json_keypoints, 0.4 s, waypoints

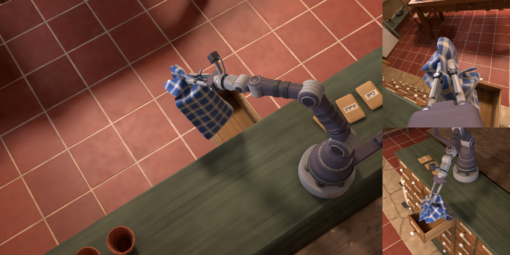R 408 229 1103, 75 40 -53, 47 -88 0, 6. Camera -270 624 2452, 37 -20 -91, -54 -84 -3
{"arm": {"points": [317.8, 181.3, 1166.5, 401.7, 240.3, 1102.8, 413.8, 217.4, 1102.8]}}

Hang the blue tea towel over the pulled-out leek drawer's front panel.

{"arm": {"points": [375.6, 135.2, 1130.8, 473.8, 169.5, 1069.7, 479.2, 144.8, 1069.6]}}
